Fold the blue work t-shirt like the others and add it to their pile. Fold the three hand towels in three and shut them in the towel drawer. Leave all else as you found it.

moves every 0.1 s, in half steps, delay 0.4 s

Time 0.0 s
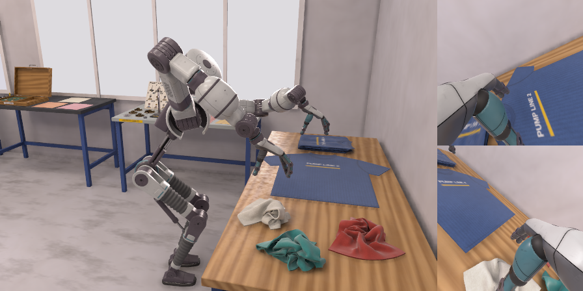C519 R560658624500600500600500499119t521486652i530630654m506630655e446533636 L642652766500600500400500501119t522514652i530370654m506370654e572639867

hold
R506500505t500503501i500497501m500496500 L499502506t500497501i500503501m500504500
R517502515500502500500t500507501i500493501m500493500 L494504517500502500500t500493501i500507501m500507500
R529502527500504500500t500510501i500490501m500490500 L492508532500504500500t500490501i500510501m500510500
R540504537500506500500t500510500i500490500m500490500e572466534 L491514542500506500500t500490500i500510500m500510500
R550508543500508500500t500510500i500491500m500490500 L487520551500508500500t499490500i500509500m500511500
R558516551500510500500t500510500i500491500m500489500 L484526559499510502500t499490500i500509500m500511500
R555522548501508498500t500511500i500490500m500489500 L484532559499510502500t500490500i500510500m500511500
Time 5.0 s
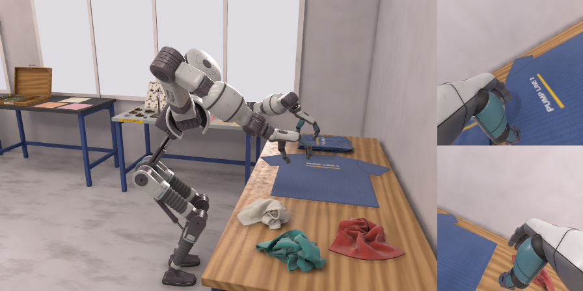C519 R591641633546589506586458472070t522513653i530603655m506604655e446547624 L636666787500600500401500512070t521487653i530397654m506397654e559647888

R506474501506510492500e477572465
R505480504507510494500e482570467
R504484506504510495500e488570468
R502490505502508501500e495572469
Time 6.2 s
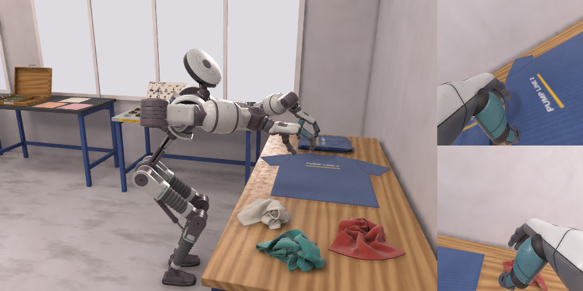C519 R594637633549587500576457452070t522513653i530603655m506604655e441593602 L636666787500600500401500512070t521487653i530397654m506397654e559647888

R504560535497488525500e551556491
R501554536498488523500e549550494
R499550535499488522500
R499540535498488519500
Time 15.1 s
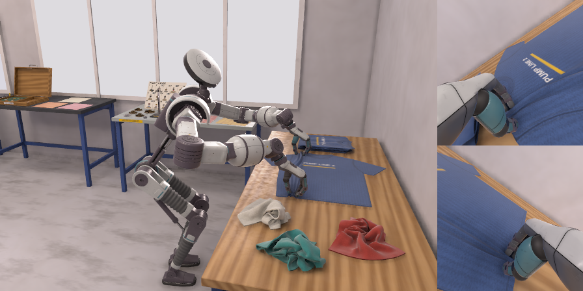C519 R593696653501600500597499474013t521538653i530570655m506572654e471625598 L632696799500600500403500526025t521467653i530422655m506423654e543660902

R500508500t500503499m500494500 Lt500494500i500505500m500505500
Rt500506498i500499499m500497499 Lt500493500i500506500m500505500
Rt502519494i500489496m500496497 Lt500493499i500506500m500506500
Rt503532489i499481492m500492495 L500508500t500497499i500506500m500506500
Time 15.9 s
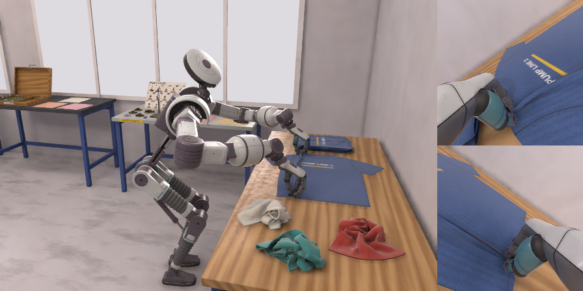C519 R593695653500600500596500474001t521541654i530561654m506564654e471625598 L632696799500600500403500526005t522458654i530433656m506434655e543660902

hold
hold
R500508500
hold
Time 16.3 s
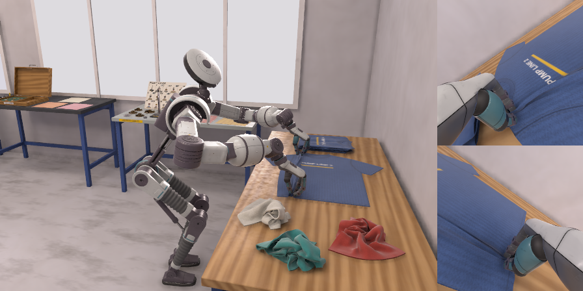C519 R593695653500600500596500474000t522543654i530563655m506564655e471625598 L632696799500600500403500526002t522457654i531435655m506435655e543660902

Lm501513493
hold
hold
Li497525488
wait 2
L502508501
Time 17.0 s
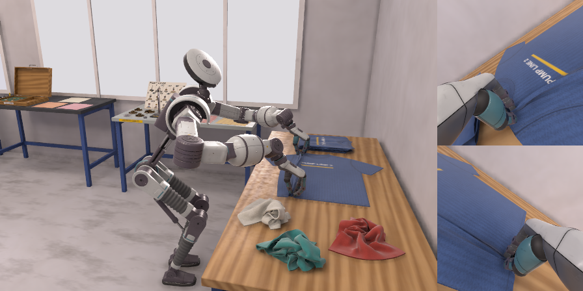C519 R593695653500600500596500474000t522543654i530563655m506564655e471625598 L632696799500600500403500526001t522457654i531435655m504436655e543660902

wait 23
Re500512500 Le500500500
hold
R501508498
hold
Re499510502
hold
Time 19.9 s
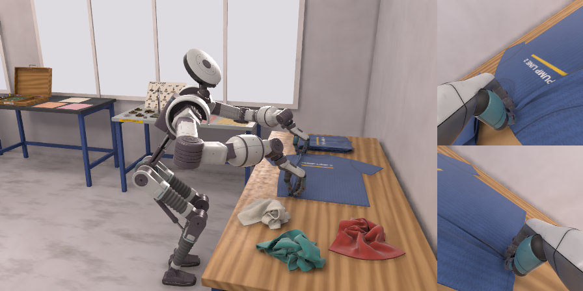C519 R593695653500600500597500474000t522543654i530563655m506564655e471626598 L632696799500600500403500526001t522457654i530434655m504436655e543660902

Re497514501
hold
Re497514501
R501504498 L502504501
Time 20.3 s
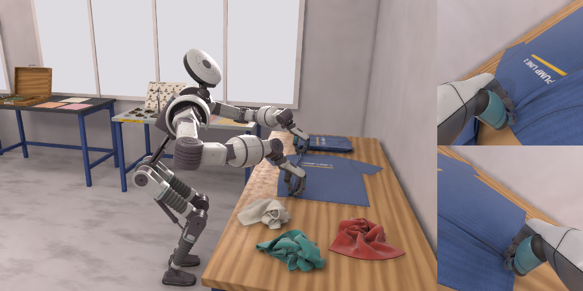C519 R593695653500600500597500474000t522543654i530563655m506564655e470627598 L632696799500600500403500526001t522457654i530434655m504436655e543660902

R501498498 L502498501
R501488498 L502488501
R500476500 L500476500
R498464499 L499464502i498526488
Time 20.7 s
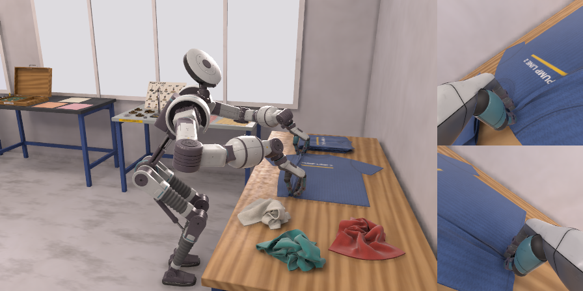C519 R593695653500600500597500474000t522543654i531563655m507564655e470630598 L632696799500600500403500526001t522457654i530434655m504436655e543660902

R496458498 L499456502
R496452498 L496450503t504461483
R498444499499498502500 L496444503
R497438501 L496438503
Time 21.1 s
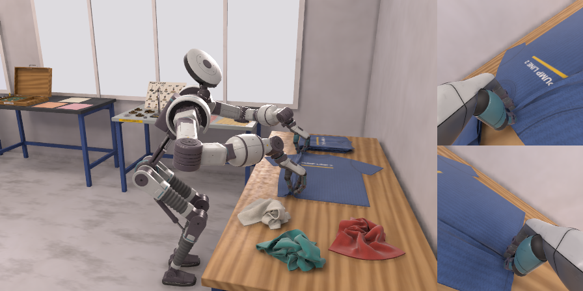C519 R593690653500600500597500474000t522543654i530563655m507564655e469627598 L632691799500600500403500526001t522456654i530434656m504436655e544658902

R493440501500500500500 L496438500e510470502
R493440501501500498500 L493440501501500498500e510468502
R490440502 L489438504
R488438503499500497500 L488438503499500497500
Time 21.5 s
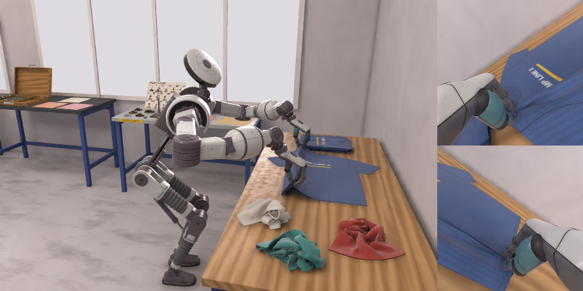C519 R592679653500600500597500475000t522543654i530563655m507564655e469623598 L631679799500600500403500526001t522457654i530434656m504436655e546653902

R486438502 L488438503
R483440503501500498500 L484440506
R483440503501500498500 L482440505501500498500
R482440505499500497500 L480440504499500497500e501470507
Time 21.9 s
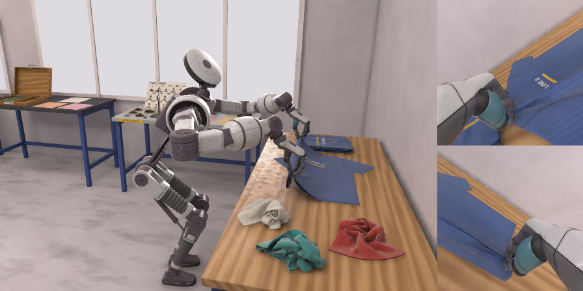C519 R590665653502600499597498474000t522543654i530563655m507564655e466615598 L629665800502600500403502526001t522456654i530434656m504436655e547647903

R480440504 L480440506499500497500e501466507
R478440505499500497500 L480440506
R478442505 L478442505499500497500
R478442505501500498500 L478442505
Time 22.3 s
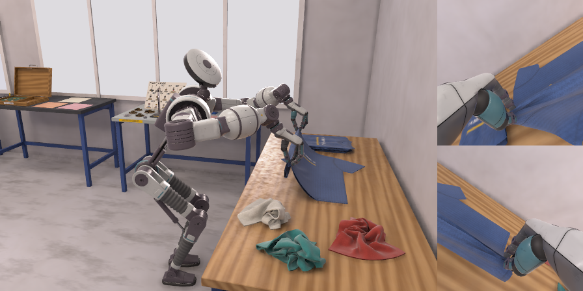C519 R587652654504600499597496474000t522543654i531563655m507564655e462605598 L625652801504600499403504526001t522456654i530434656m504436655e548642904

R478442505501500498500 L477442507501500498500
R476442504499500497500 L478442505501500498500
R476444504 L477444507499500497500
R475444506499498497500 L475444506e497466507
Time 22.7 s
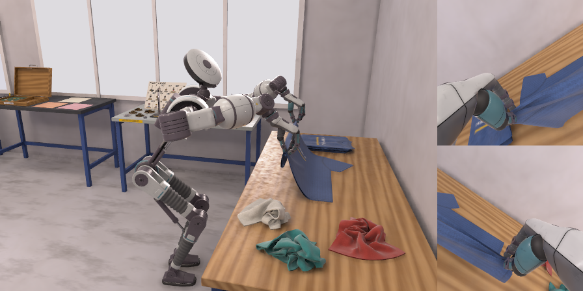C519 R583641655505600498597495474000t522544654i531563655m507564655e458598599 L621641802506600498404506526001t522456654i530434656m504436655e548637905

R477442507 L475444506501500498500e501468503
R475442506501500498500 L475442506499500497500e502472501
R473444505501500498500 L474442508499500497500e498470504
R471442506499500497500e479484508 L472442509
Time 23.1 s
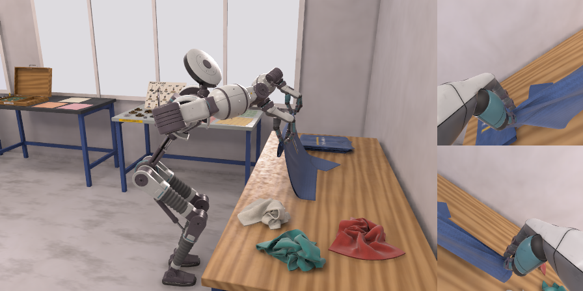C519 R577627657508600498596492475000t522544654i531563655m507564655e451590602 L616627803508600498404508526001t522456654i530434656m504436655e548630906

R470442508 L470442508499500497500
R470446508499500497500 L470444508
R470444508 L470444508499500497500
R465446508499500497500 L467448509
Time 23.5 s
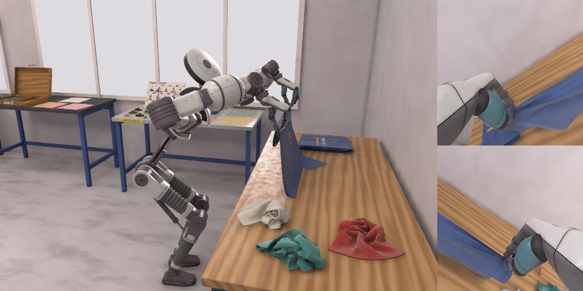C519 R571614658510599497596490475000t522544654i531563655m507564655e445586603 L610614805510599497404510526001t522456654i531434656m504436655e548623907

R465448508 L464446510501500498500
R465448508499500497500 L464448510501500498500e492466507
R465450508 L464450507499500497500e479450517
R463452509501500498500 L463452509499498497500e475450521
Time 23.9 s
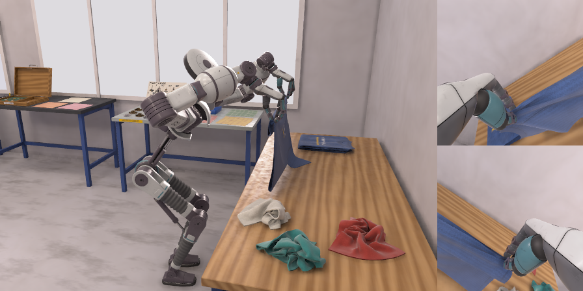C519 R564602660512599497596488475000t522544654i531563655m507564655e440583605 L603602807512599497404512526001t522456654i531434656m504436655e547618907

R460454510499500497500 L462454511499500497500e482460514
R460458510499500497500 L460456510499500497500e485470508
R460460510 L459458512499500497500e472460518
R456462510499500497500 L457462511499500497500e466458521
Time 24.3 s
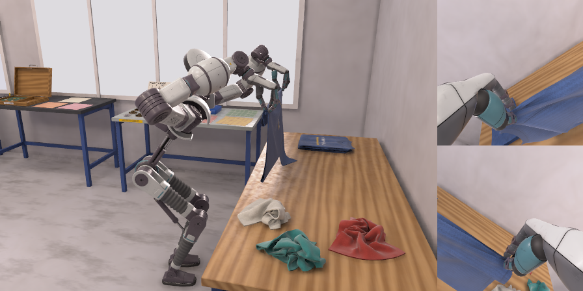C519 R557592662514599496596486475000t522544654i531563655m507564655e436580607 L596592808514599496404514526001t522456654i531434656m504436655e545611909

R453462511 L452462513499500497500e473468516
R453464511499500497500 L452466513499500497500e479478512
R456470510 L456470513499500497500e473476516
R460476510501500498500 L460474510t504461483e467470518
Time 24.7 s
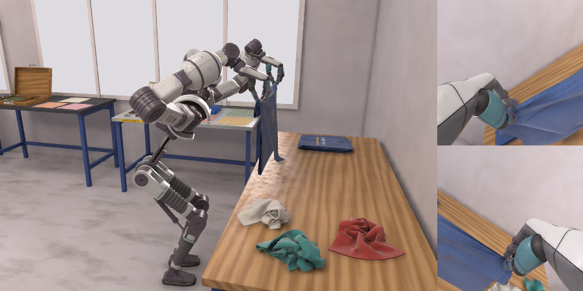C519 R549583664516599496595484475000t522544654i531563655m507564655e430579609 L587583811516599496405517525001t522456654i531434656m504436655e540602912

R464478510 L464478510501500498500e467472518
R470482508498500499500 L470484508
R475486506 L475486506498500499500
R482490505 L482488505
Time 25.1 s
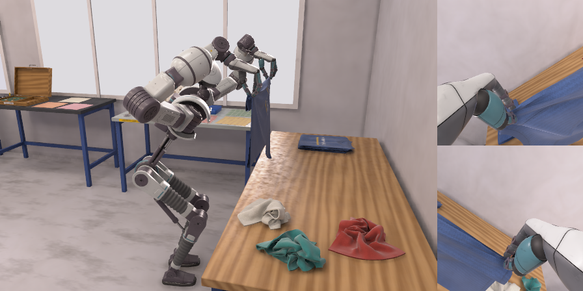C519 R537575667519598495595481475000t522544654i531563655m507564655e423580611 L576575814519598495405519525001t522456654i531434656m504436655e532594917

R486492502500500500500 L487492505500500500500
R491494500 L492496503
hold
R500500500
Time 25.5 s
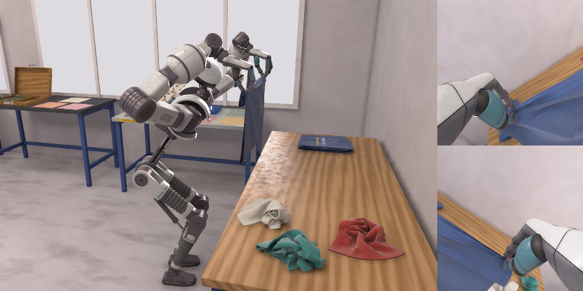C519 R532572669520598495595480475000t522544654i531563655m507564655e419580612 L570572815520598495405521525001t522456654i531434656m504436655e529592918

hold
L500500500
hold
hold
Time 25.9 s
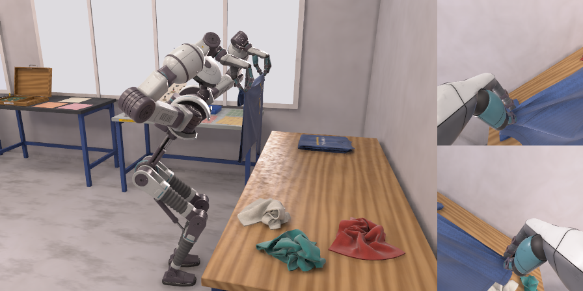C519 R530571669520598495595480475000t522544654i531563655m507564655e419580612 L569572816520598495405520525001t522456654i531434656m504436655e528592919

hold
hold
hold
hold
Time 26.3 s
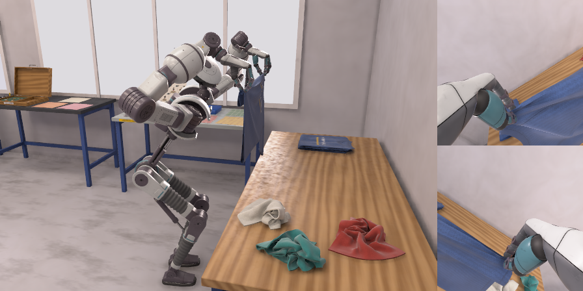C519 R531572669520598495595480475000t522544654i531563655m507564655e419580612 L569572816520598495405520525001t522456654i531434656m504436655e529592919

hold
hold
hold
hold
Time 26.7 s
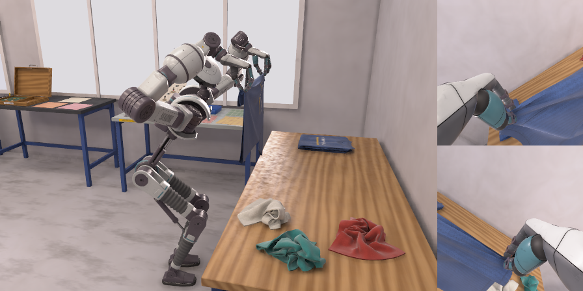C519 R531572669520598495595480475000t522544654i531563655m507564655e419580612 L569572816520598495405520525001t522456654i531434656m504436655e529592919

hold
hold
hold
hold
hold
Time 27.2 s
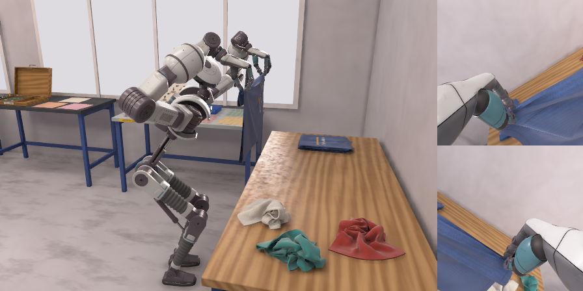C519 R531572669520598495595480475000t522544654i531563655m507564655e419580612 L569572816520598495405520525001t522456654i531434656m504436655e529592919

hold
hold
R505502498 L505502498
R511506496 L511506494
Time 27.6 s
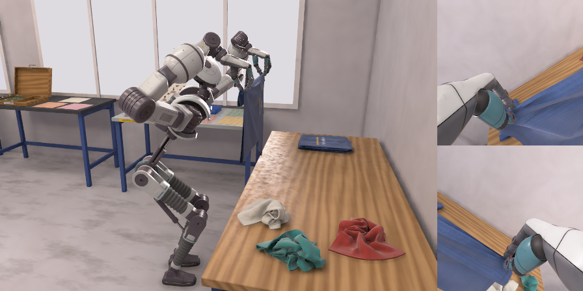C519 R531572669520598495595480475000t521544654i531563655m507564655e419580612 L569572816520598495405520525001t522456654i531434656m504436655e529592919

R519510491 L519510491
R527514490 L527512490
R533518487502500501500 L533516487
R537522487 L538520485501500503500
R543524483499500502500 L543524483
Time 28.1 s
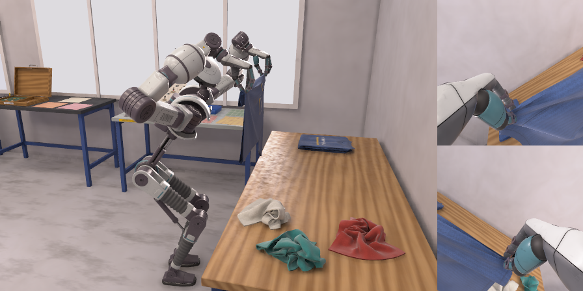C519 R532572668520598495595480475000t521544654i531563655m507564655e419580612 L571573815520598495405520525001t522456654i531434656m504436655e529592918

R549528481499500502500 L549528481e518512491
R551530482 L551530482500500500500e518514491
R548532483500498500500 L548532483e519516489
R546534482502500501500 L548534483499500502500e519516487
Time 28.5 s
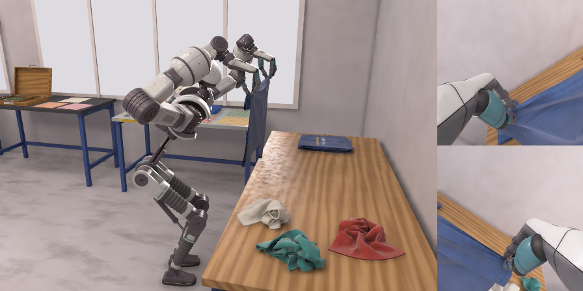C519 R540577666519598495595481475000t521544654i531563655m507564655e423581610 L578576812518598495405519525001t522456654i531434656m504436655e533594916

R547532484502500501500 L547532484
R546534486 L544534485502500501500
R544536487499500502500 L544536485
R544538487 L544538485500500500500
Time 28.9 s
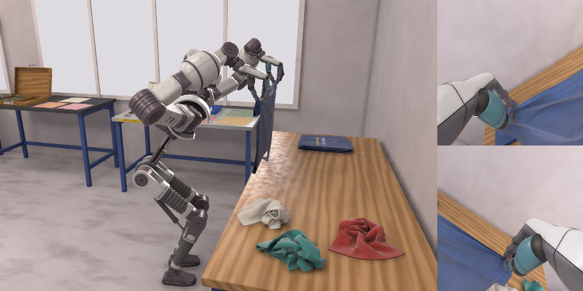C519 R550583661517598496595483475000t521544654i531563655m507564655e430581608 L589583808517598496405518525001t522456654i531434656m504436655e538597913

R544540485500500500500 L544540487499500502500
R544540487502500501500 L544540487
R542540486501500503500 L544540487502500501500
R542542486 L542542486e512516488
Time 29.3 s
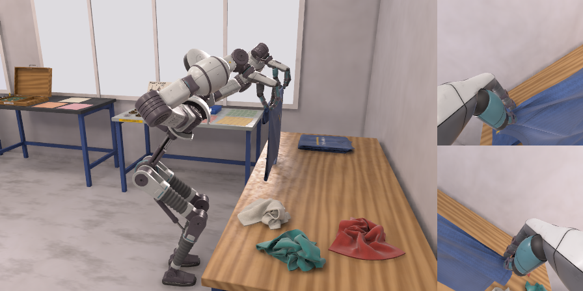C519 R562592658515599496596485475000t521544654i531563655m507564655e438583606 L600592804515599496405516525001t522456654i531434656m504436655e543602909

R541542488500500500500 L542542486499500502500e511514492
R539544487500500500500 L539542487499500502500
R541544488499500502500 L538544489
R541544488 L540546490501500503500
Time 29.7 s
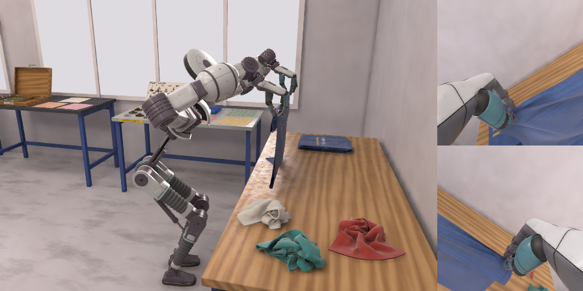C519 R570600655513599497596487475000t521544654i531563655m507564655e443584604 L609600801514599497404514525001t522456654i531434656m504436655e546605907

R541544488501500503500 L541544488
R541544488 L539546487
R539546487 L541546488500500500500
R538546489500500500500 L540546490501500503500
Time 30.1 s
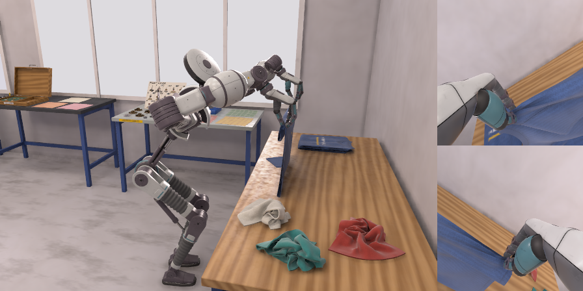C519 R580611652511599497596488475000t521544654i531563655m507564655e451587602 L619611798511599497404512526001t522456654i531434656m504436655e550610904

R540546490501500503500 L540544490
R541544488 L539546487e510514489
R541544488 L540546490500500500500e510516487
R539544487500500500500 L540544490499500502500e515522483
